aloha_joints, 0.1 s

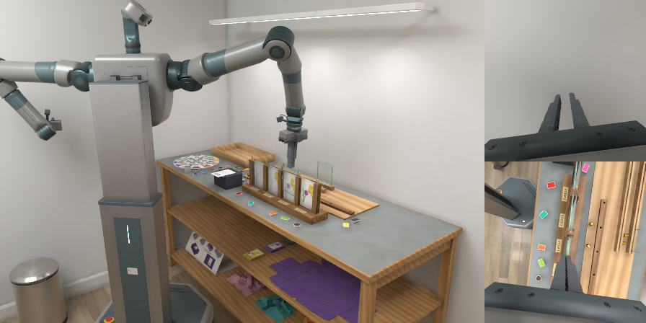R joints 48 121 -104 116 -83 32 -58, 130 -663 216, 7 7 -100, 68 -73 0, 2. L joints 16 98 -92 129 121 96 146, 361 652 360, 87 49 4, 50 -87 -1, 22. Torso joints 905. Base. Camera -1623 -721 774, 94 15 -30, 15 -99 -2
[0.273, 1.715, -1.598, 2.251, 2.111, 1.673, 2.551, 0.17, 0.834, 2.118, -1.807, 2.026, -1.442, 0.567, -1.006, 0.01, 0.905, 0.000, 0.000, 0.000]

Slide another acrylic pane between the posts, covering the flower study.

[0.273, 1.716, -1.598, 2.255, 2.110, 1.675, 2.549, 0.17, 0.836, 2.059, -1.871, 1.988, -1.474, 0.502, -0.984, 0.00, 0.904, 0.000, 0.000, 0.000]
